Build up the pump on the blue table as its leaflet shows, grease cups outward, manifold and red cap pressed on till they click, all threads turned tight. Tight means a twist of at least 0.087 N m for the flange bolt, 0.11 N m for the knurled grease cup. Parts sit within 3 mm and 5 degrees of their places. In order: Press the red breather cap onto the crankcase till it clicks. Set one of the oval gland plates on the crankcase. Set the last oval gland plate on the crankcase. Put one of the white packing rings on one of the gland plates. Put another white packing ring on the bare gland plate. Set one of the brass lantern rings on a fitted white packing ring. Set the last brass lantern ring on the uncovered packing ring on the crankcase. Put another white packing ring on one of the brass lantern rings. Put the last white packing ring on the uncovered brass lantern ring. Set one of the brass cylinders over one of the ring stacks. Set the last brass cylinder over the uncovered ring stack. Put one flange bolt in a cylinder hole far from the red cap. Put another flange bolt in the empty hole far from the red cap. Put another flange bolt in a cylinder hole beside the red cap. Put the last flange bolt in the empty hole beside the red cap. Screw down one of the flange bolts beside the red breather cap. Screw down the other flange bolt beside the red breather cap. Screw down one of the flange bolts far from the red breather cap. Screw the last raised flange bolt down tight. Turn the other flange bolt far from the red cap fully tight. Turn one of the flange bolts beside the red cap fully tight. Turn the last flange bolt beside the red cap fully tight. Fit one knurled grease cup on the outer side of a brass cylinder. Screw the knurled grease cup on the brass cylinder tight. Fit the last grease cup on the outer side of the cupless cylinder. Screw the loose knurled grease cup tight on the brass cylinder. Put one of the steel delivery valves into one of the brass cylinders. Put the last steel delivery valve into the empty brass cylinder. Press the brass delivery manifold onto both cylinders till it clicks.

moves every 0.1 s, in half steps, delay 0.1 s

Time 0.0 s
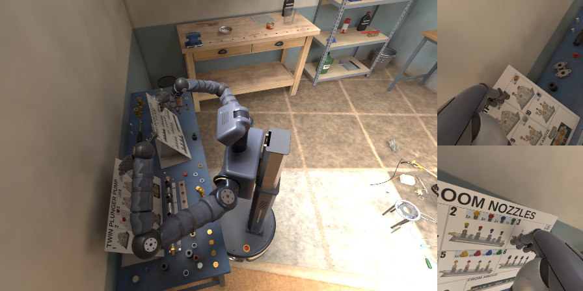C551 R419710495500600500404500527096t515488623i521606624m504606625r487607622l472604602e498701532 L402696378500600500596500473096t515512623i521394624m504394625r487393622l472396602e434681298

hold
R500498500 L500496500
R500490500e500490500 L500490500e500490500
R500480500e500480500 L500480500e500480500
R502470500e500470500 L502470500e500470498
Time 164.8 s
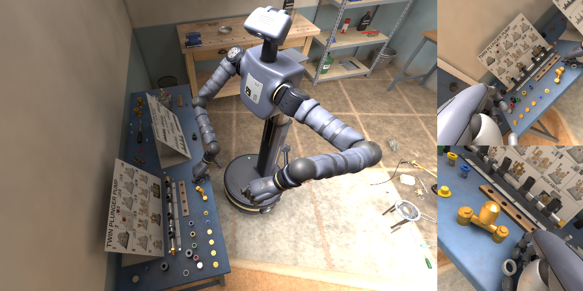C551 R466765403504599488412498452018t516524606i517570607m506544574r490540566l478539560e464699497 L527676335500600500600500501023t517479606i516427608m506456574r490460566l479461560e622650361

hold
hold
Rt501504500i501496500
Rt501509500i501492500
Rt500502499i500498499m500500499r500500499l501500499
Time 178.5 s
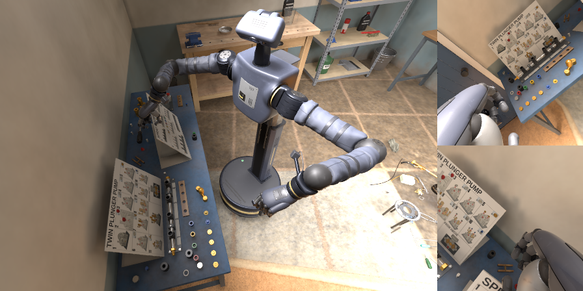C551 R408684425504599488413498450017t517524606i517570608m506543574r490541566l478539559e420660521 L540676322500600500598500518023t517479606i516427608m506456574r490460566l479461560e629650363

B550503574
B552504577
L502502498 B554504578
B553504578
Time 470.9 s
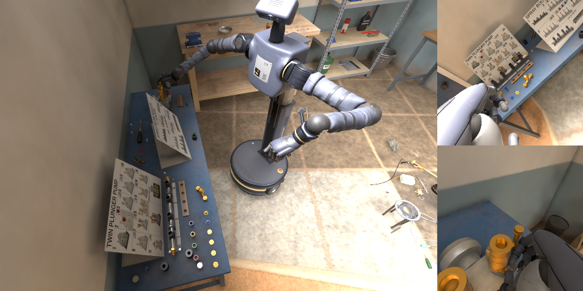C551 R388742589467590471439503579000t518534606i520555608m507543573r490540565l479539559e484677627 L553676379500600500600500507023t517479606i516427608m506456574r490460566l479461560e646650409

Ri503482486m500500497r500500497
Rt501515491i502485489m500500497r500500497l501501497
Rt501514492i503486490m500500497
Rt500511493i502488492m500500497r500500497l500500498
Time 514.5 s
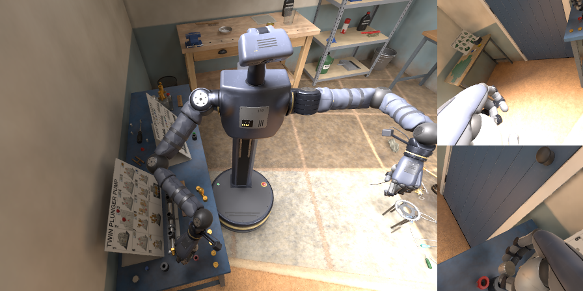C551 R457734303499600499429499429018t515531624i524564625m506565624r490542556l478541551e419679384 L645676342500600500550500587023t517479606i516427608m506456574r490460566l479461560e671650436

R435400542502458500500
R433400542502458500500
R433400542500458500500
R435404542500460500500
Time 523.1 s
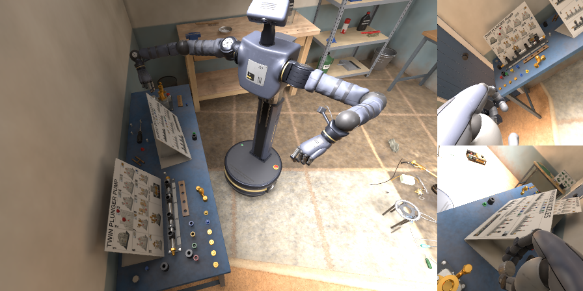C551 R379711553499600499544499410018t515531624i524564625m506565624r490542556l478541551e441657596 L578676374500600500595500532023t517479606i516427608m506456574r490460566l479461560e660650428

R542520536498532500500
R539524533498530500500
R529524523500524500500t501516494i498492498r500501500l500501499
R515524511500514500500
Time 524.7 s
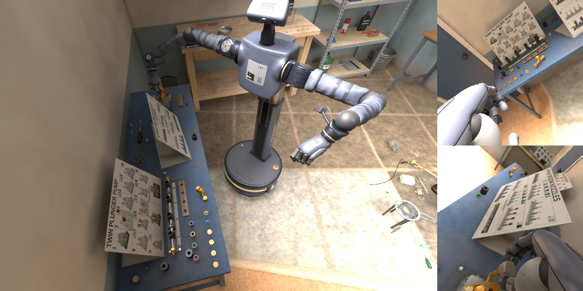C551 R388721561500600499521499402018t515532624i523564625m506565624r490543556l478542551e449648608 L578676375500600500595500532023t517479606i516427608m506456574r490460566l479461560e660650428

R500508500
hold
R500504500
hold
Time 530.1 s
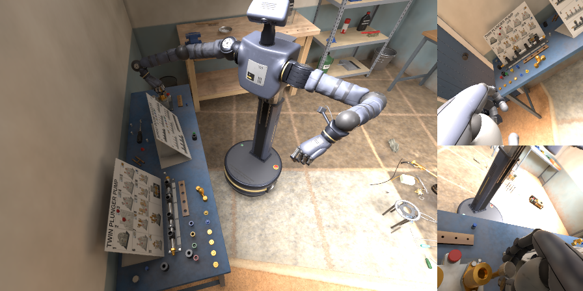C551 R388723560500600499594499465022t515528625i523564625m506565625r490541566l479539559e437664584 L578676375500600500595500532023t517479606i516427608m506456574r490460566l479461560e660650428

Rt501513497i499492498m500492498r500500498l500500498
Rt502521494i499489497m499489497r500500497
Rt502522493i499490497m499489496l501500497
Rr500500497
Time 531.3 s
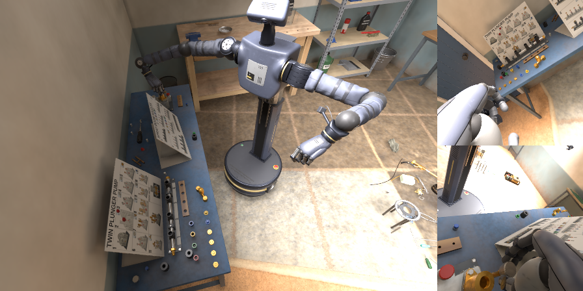C551 R388723560500600500564500424017t515530624i524561625m506563625r490541558l479541553e443660598 L578676375500600500595500532023t517479606i516427608m506456574r490460566l479461560e660650428

R500500502498586500500
R500500502498586500500
R500500502500586500500r499501499
R500500502500584500500e533424532
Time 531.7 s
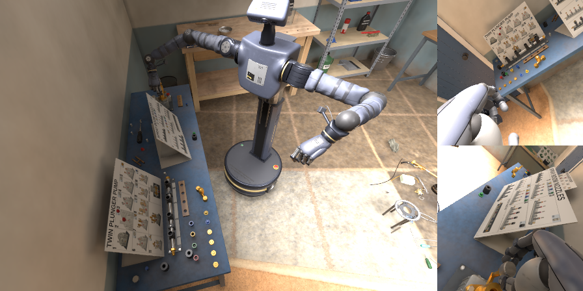C551 R388723560501600500507500400017t515530624i524561625m506563625r490542556l478542551e451643610 L578676375500600500595500532023t517479606i516427608m506456574r490460566l479461560e660650428

R500500502500568502500
R500500502500550502500
R500500502500528500500
hold
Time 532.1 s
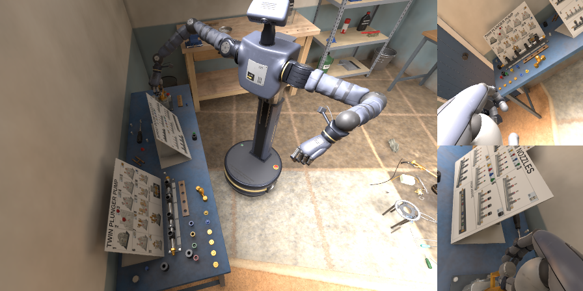C551 R388723560500600500463500407017t515530624i524562625m506563625r490543556l478542551e455634613 L578676375500600500595500532023t517479606i516427608m506456574r490460566l479461560e660650428

hold
Rt502516495i498493498m500492496
Rt500505499i499498500m500497499
Rt500499500i500501500m500501500
Rt500498500i500502500m500502500
Rt500497500i500503500m500503500
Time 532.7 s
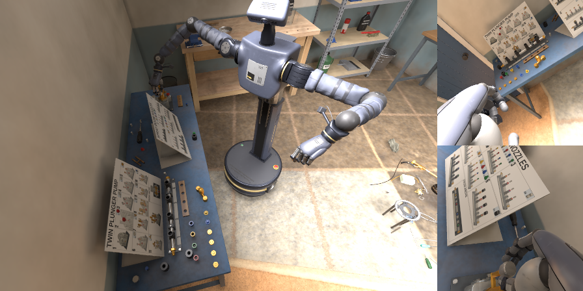C551 R388723560500600500462500408021t515529624i524564625m506566626r490543556l478542551e455634613 L578676375500600500595500532023t517479606i516427608m506456574r490460566l479461560e660650428

R500502502t500496500i500503500m500503500
Rt500495500i500505500m500504500r500500503l500498504
R500500500t500497500i500505500r500499504l500499503
Ri500503500m500501500r500498507l501498506
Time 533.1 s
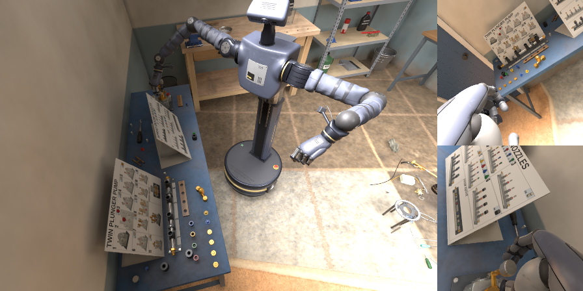C551 R388723560500600500462500408030t515524624i524569625m506570625r490542558l478540554e455634613 L578676375500600500595500532023t517479606i516427608m506456574r490460566l479461560e660650428

Rr500499504
Rr500500504l500500503
Rr500500502l500500502
Rr500500502
Rr500500502
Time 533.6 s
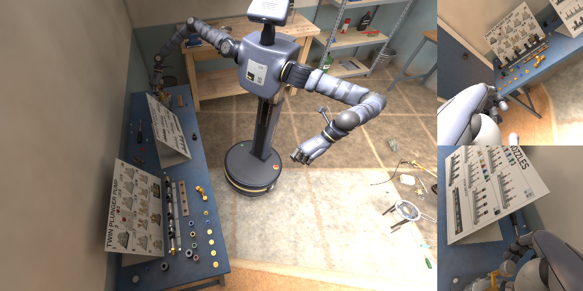C551 R388723560500600500462500408031t515524624i524570625m506570625r490541565l478539559e455634613 L578676375500600500595500532023t517479606i516427608m506456574r490460566l479461560e660650428

Rl501500501
Rr500499501
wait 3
R500500500500496500500
R500500500500478500500
R500500500500456500500
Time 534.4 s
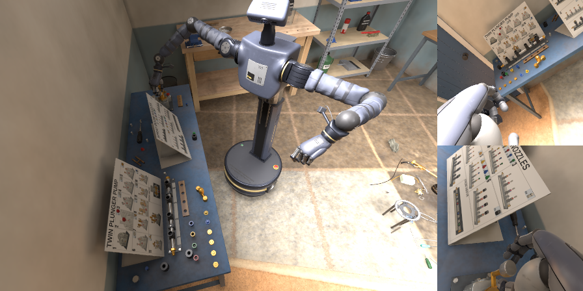C551 R388723560500600500468500405031t515524624i524570625m506570625r490540566l479539559e454636613 L578676375500600500595500532023t517479606i516427608m506456574r490460566l479461560e660650428

R498500500500434500500
R498500500500420500500
R498502500500412500500
R498502500500410500500
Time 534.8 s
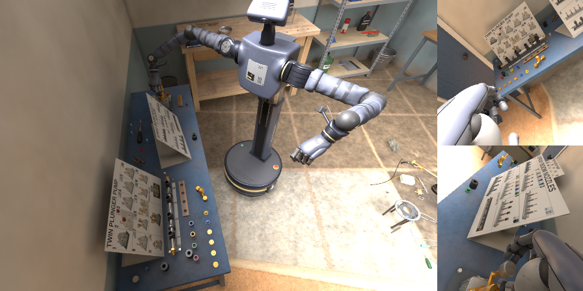C551 R388723560500600500523500403031t515524624i524570625m506570625r490540566l479539559e449649608 L578676375500600500595500532023t517479606i516427608m506456574r490460566l479461560e660650428

R500502500500410500500
R500500500502412500500
R500500500502412500500
R500500498502416500500
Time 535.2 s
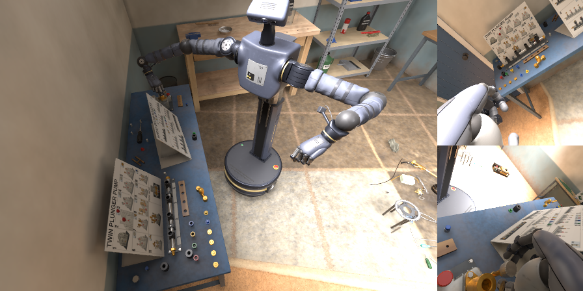C551 R388723561500600499577499436031t515524624i524570625m506570625r490540566l479539559e440663592 L578676375500600500595500532023t517479606i516427608m506456574r490460566l479461560e660650428

R500500498502438500500
R500498500504462499500
R500498502502482500500
R500500500
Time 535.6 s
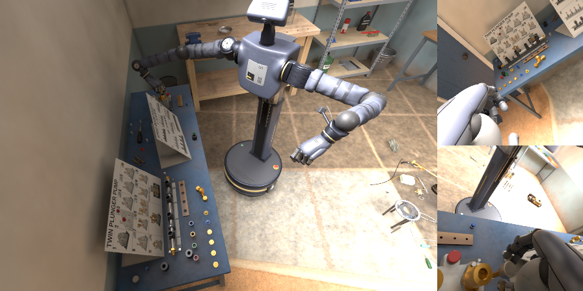C551 R388723560500600499593499464031t515524624i524570625m506570625r490540566l479539559e437665583 L578676375500600500595500532023t517479606i516427608m506456574r490460566l479461560e660650428

hold
hold
Rt500504500i500496500m501495500
Rt500511500i500488500m501489500
Rt501506499i499497500m500497499
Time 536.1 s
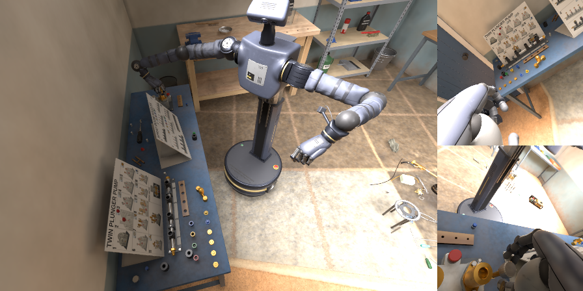C551 R388723560500600499593499464027t515526624i524568625m506567626r490540566l479539559e437665583 L578676375500600500595500532023t517479606i516427608m506456574r490460566l479461560e660650428

Rt501500500i499498500m500499500
Rt501505498i499497499m500495498
Rt501513497i499491498m500491498r500500498l500500498
Rt501521494i499488497m499488496r500500497
Rt502523493i499488497m499488496l501500497
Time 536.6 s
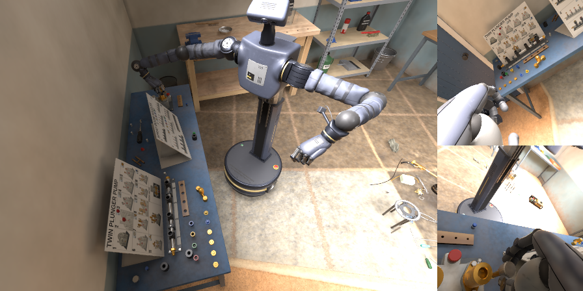C551 R388723560501600499593499464019t515529624i524562625m507563626r490540565l479539558e437665583 L578676375500600500595500532023t517479606i516427608m506456574r490460566l479461560e660650428

Rm499489495r500500497
Rr500500497l501501498
R500500500500502500500i498490496m500488495l501500498
R500500500500520500500r500500497l500500498
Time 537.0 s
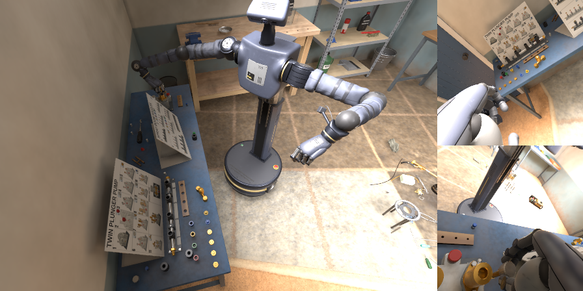C551 R388723560501600499593499464017t515530624i525561626m506563626r490540561l479540556e437665583 L578676375500600500595500532023t517479606i516427608m506456574r490460566l479461560e660650428

R500500502500542500500
R500500502500564502500m499489495r500501497l500500498
R500500502500578500500e532472575
R500500502500584500500
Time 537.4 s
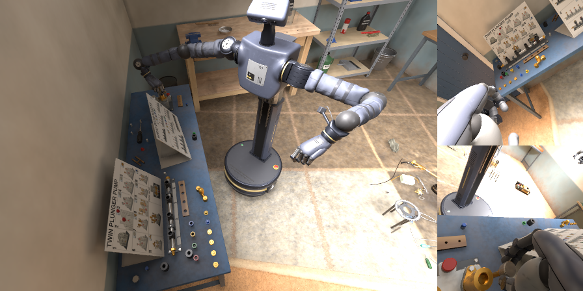C551 R388723560500600500575500434017t515530624i525561625m507563626r490540558l479540553e441662594 L578676375500600500595500532023t517479606i516427608m506456574r490460566l479461560e660650428

R500500502500586500500m499488495r500501499l500501499
R500500502500586500500
R500500502498586500500
R500500502498586500500r500501499l500501499
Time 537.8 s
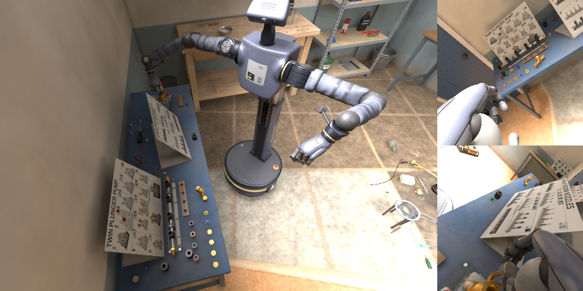C551 R388723560500600500523500403017t514530624i525561625m506563626r490541557l478540552e449648608 L578676375500600500595500532023t517479606i516427608m506456574r490460566l479461560e660650428

R500500502500584500500
R500500502500570500500
R500500502500550502500
R501500504500528502500
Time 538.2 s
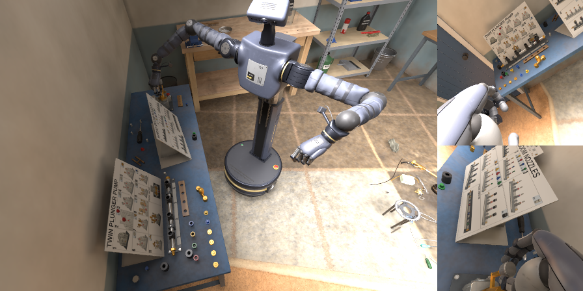C551 R388723560501600500469500405017t514530624i525561625m506563626r490542556l478541551e454634612 L578676375500600500595500532023t517479606i516427608m506456574r490460566l479461560e660650428

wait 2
Rt503516495i498492497m500491496r500501499
Rt501505499i499497499m500497499r500501500
R500500502t500499500i500501500m500501500r500499500
Rt500498500i500502500m500502500r500499500
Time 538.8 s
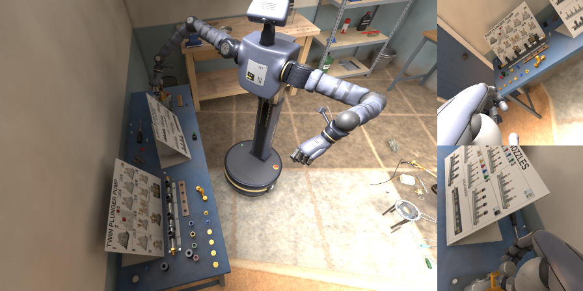C551 R388723560500600500462500408019t515530625i525563625m506565626r490542556l478541551e455633613 L578676375500600500595500532023t517479606i516427608m506456574r490460566l479461560e660650428

Rt500497500i500503500m500503500
Rt500496500i500503500m500503500
Rt500495500i499506500m500505499r500499502l500500503
Rm500503499r500499506l500499503
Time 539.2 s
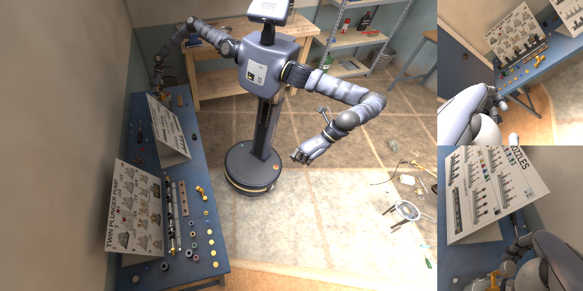C551 R388723560500600500462500408027t514526624i525567625m506569626r490541556l478541552e455633613 L578676375500600500595500532023t517479606i516427608m506456574r490460566l479461560e660650428

Ri499503500r500499505l501498506
Rm500499500
Rt501500500m500499500r499501504l500500503
Rl500500502
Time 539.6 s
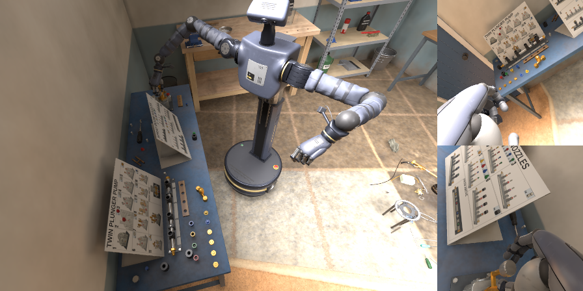C551 R388723560500600500462500408031t514524624i524570625m506570625r490541562l479539557e455633613 L578676375500600500595500532023t517479606i516427608m506456574r490460566l479461560e660650428

Rr500500502l500500502
Rr500500502
Rr500499501
Rr500499501
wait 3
R500500500500496500500
R500500500500478500500
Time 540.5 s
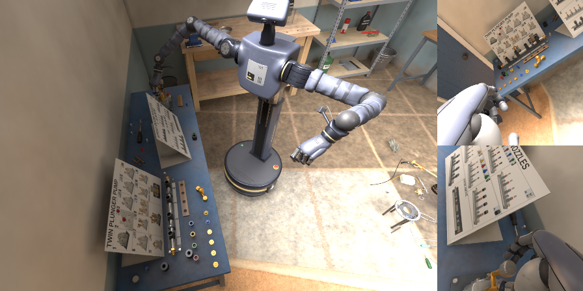C551 R388723560500600500462500407031t515524624i524570625m506570625r490540566l478539559e454633613 L578676375500600500595500532023t517479606i516427608m506456574r490460566l479461560e660650428

R498500500500456500500
R498500502500432500500
R498500500500416500500
R498500500500410498500
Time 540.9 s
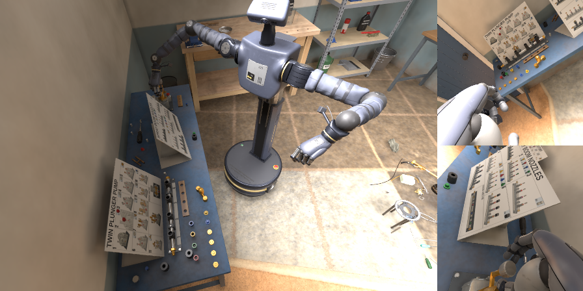C551 R388723560499600500499500400031t515524624i524570625m506570625r490540566l478539559e450645610 L578676375500600500595500532023t517479606i516427608m506456574r490460566l479461560e660650428

R500502500500408498500
R500502500502408500500
R500500500502408500500e458558415
R500498498502414500500
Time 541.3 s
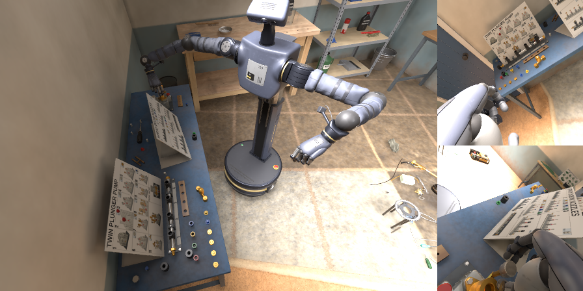C551 R388723560500600499562499421031t515524624i524570625m506570625r490540566l478539559e442662595 L578676375500600500595500532023t517479606i516427608m506456574r490460566l479461560e660650428

R500498498502424500500
R500500498502444500500
R500500500502464500500
R500500502502482502500
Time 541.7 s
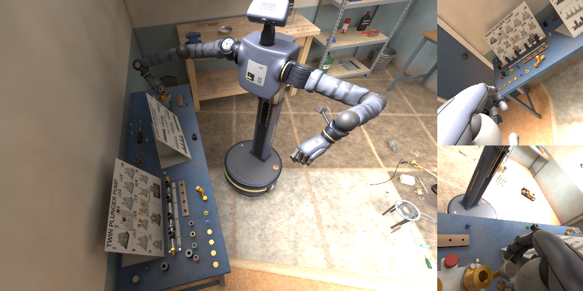C551 R388723560500600499592499460031t515524624i524570625m506570625r490540566l478539559e437665584 L578676375500600500595500532023t517479606i516427608m506456574r490460566l479461560e660650428

hold
hold
hold
Rt500504500i500495500m500496500
Rt500512500i500488500m500489500
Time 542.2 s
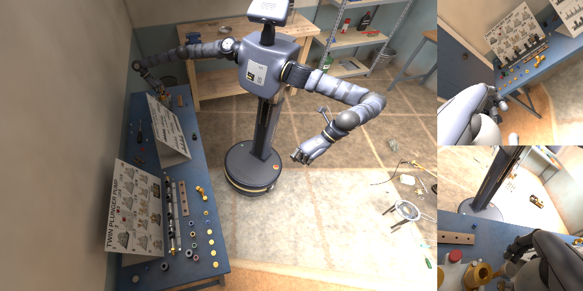C551 R388723560500600500593500464031t515524624i524570625m506570625r490540566l478539559e437665584 L578676375500600500595500532023t517479606i516427608m506456574r490460566l479461560e660650428

Rt500506499i500497499m500498499
Rt499500500i500497500m500498500
Rt500506498i499496499m500496499
Rt501514496i499491498m500491498r500501498l501500498
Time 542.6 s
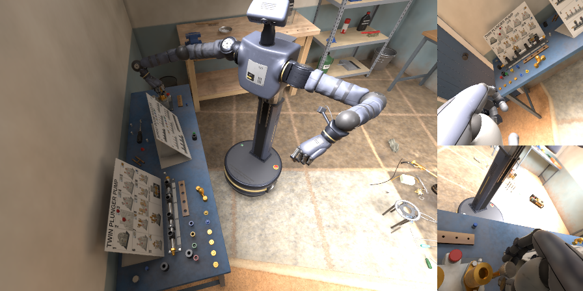C551 R388723560500600500593500464021t515528624i524564625m506565625r490540566l478539559e437665584 L578676375500600500595500532023t517479606i516427608m506456574r490460566l479461560e660650428

Rt502522493i498488496m500489496r500500497
Rt502523493m499489496r500500497l501500497
Rr500500497
Rr500500497l501500498
R500498500500502500500r500500497l500500498
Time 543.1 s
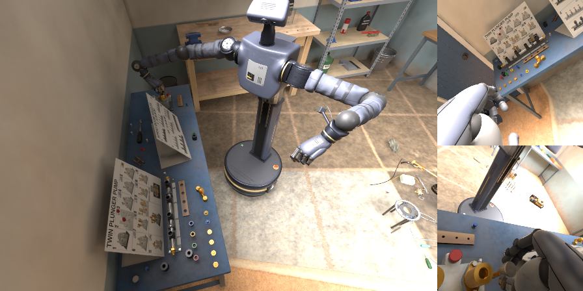C551 R388723560500600500593500464017t515530624i524561625m506563625r490540562l479539556e437665584 L578676375500600500595500532023t517479606i516427608m506456574r490460566l479461560e660650428

R500500500500520500500r500500497l500500498
R500500500500542500500
R500500500500564500500m500489495r500501497l500501498
R500500500500578500500
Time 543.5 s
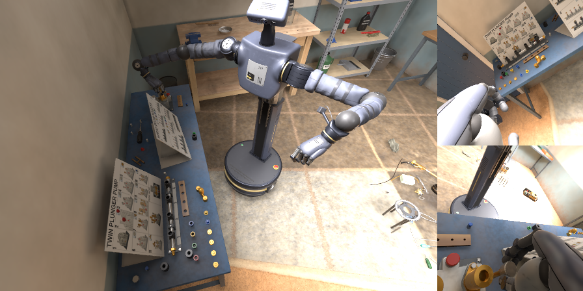C551 R388723560500600500584500446017t515530624i524561625m505563626r490540559l479540554e440664590 L578676375500600500595500532023t517479606i516427608m506456574r490460566l479461560e660650428

R500500500498584500500
R500500502498586500500r500501499l500501498
R500500502498586500500
R500500500500586500500
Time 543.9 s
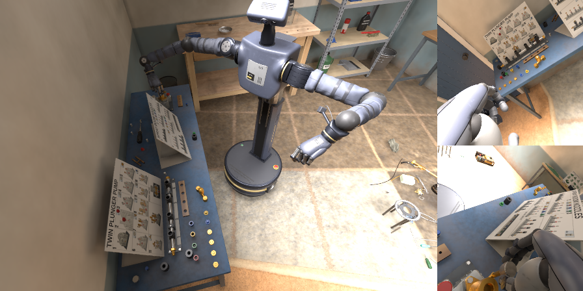C551 R388723560500600500538500407017t515531624i524561625m506564625r490541557l478541552e448653606 L578676375500600500595500532023t517479606i516427608m506456574r490460566l479461560e660650428

R500500500500586500500t503521493r499501499
R500500502498582500500e530420528
R500500502498568500500
R498500502500550502500
